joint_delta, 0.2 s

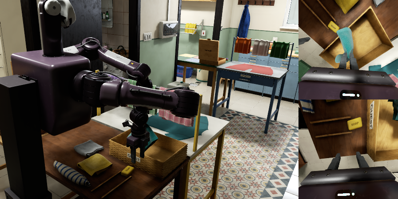R joints 81 57 -106 128 -73 -19 68, 321 -201 156, 0 1 -100, 100 1 0, 50. L joints 103 -8 -116 70 -67 21 -53, 494 -85 238, 0 0 -100, 69 73 0, 9. Torso joints 852. Base. Camera -494 -904 839, 74 58 -34, 63 -78 3

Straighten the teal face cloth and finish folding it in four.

R505503504506493506505500 L505503504505496501501497 T476 B500500500
